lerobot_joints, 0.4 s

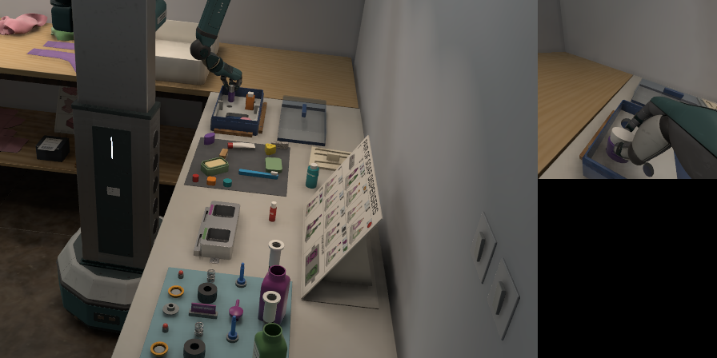R joints 56 74 125 -64 40, 315 -319 71, 45 2 -89, 5 -100 0, 6, tips 15 32 124, 15 61 125, 7 45 63. Torso joints 838. Base. Camera -1952 -671 1026, 86 6 -51, 13 -99 10
{"j1.pos": 56.1, "j2.pos": 74.4, "j3.pos": 124.9, "j4.pos": -64.1, "j5.pos": 39.9, "grip.pos": 6, "thumb_x.pos": 15.4, "thumb_y.pos": 31.7, "thumb_z.pos": 124.1, "index_x.pos": 15.5, "index_y.pos": 60.7, "index_z.pos": 125.2, "middle_x.pos": 6.6, "middle_y.pos": 44.9, "middle_z.pos": 62.6, "t1.pos": 838.4, "forward.pos": 0.0, "left.pos": 0.0, "turn_left.pos": 0.0}

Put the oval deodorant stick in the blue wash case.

{"j1.pos": 56.2, "j2.pos": 74.7, "j3.pos": 124.7, "j4.pos": -64.1, "j5.pos": 39.8, "grip.pos": 0, "thumb_x.pos": 15.9, "thumb_y.pos": 35.8, "thumb_z.pos": 123.1, "index_x.pos": 16.0, "index_y.pos": 57.2, "index_z.pos": 124.2, "middle_x.pos": 6.6, "middle_y.pos": 44.9, "middle_z.pos": 62.5, "t1.pos": 838.5, "forward.pos": 0.3, "left.pos": 0.0, "turn_left.pos": 0.0}
